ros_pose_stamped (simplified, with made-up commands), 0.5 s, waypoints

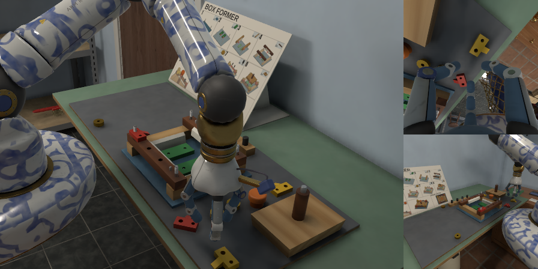R 350 -272 76, -1 1 -100, -100 -1 1, 46, tips 0 -31 147, 27 16 147, -27 15 147. Base. Camera 1 -744 609, 48 71 -51, 84 -54 3
pose: {position: {x: 0.3499, y: -0.2720, z: 0.0757}, orientation: {x: -0.711, y: 0.703, z: 0.005, w: 0.001}}
gripper: {position: 0.0459}
thumb: {thumb_x: 0.0000, thumb_y: -0.0308, thumb_z: 0.1467}
index: {index_x: 0.0269, index_y: 0.0159, index_z: 0.1470}
middle: {middle_x: -0.0266, middle_y: 0.0154, middle_z: 0.1469}
base: {forward: 0.0000, left: 0.0000, turn_left: 0.000}

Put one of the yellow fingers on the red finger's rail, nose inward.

pose: {position: {x: 0.3510, y: -0.3109, z: 0.0488}, orientation: {x: -0.717, y: 0.697, z: -0.006, w: 0.006}}
gripper: {position: 0.0461}
thumb: {thumb_x: 0.0000, thumb_y: -0.0306, thumb_z: 0.1467}
index: {index_x: 0.0270, index_y: 0.0159, index_z: 0.1470}
middle: {middle_x: -0.0272, middle_y: 0.0157, middle_z: 0.1469}
base: {forward: 0.0000, left: -0.0001, turn_left: -0.001}
